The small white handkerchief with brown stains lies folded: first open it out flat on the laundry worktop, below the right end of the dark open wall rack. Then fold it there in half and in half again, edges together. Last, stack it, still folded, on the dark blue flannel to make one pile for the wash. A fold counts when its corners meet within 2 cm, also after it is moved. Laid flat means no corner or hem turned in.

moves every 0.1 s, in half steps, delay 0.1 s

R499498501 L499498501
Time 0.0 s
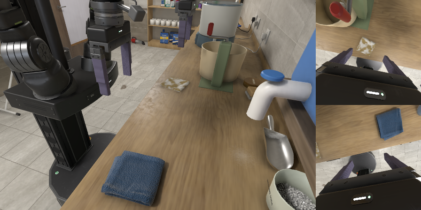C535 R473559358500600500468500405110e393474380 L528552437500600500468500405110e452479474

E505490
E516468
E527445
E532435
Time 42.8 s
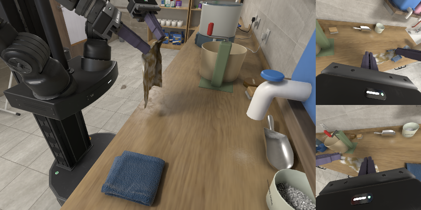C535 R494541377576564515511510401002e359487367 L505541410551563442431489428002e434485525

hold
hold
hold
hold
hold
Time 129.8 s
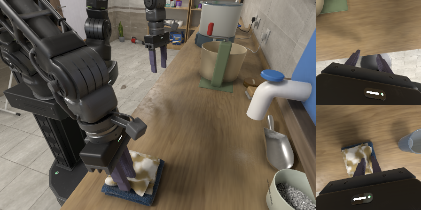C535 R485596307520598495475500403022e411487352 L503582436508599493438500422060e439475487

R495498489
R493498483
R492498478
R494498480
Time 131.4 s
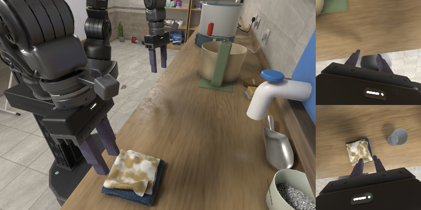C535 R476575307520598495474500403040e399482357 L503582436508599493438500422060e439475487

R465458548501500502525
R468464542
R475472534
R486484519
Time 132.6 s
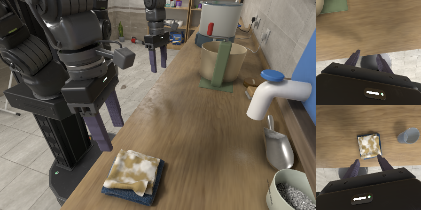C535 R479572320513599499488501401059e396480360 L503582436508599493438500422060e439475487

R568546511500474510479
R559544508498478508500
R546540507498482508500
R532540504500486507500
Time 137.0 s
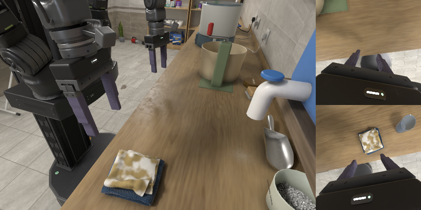C535 R472566327516599495468500405085e386479365 L503582436508599493438500422060e439475487

hold
hold
hold
hold
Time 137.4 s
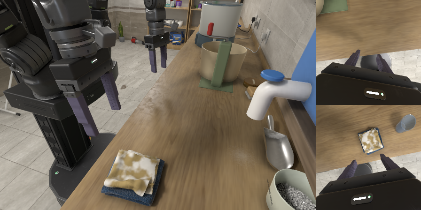C535 R472566327516599495468500405085e386479365 L503582436508599493437500422060e439475487

hold
hold
hold
hold
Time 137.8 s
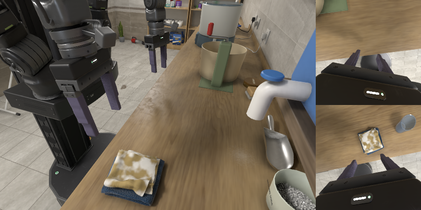C535 R472566327516599495469500405085e386479365 L503582436508599493437500422060e439475487

done
